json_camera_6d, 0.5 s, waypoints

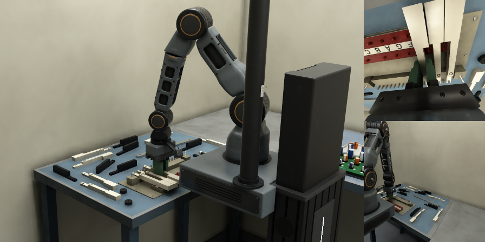R -74 170 1740, -2 95 31, -67 22 -71, 12. Base. Camera 735, 2 -95 -30
{"arm": {"position": [-0.074, 0.170, 1.740], "rotation": [0.744, 0.224, -0.630, -0.668, 0.218, -0.711], "gripper": 0.012}, "base": [0.000, 0.000, 0.000]}

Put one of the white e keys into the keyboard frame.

{"arm": {"position": [-0.074, 0.179, 1.742], "rotation": [0.744, 0.223, -0.630, -0.668, 0.218, -0.711], "gripper": 0.000}, "base": [0.000, 0.000, 0.000]}
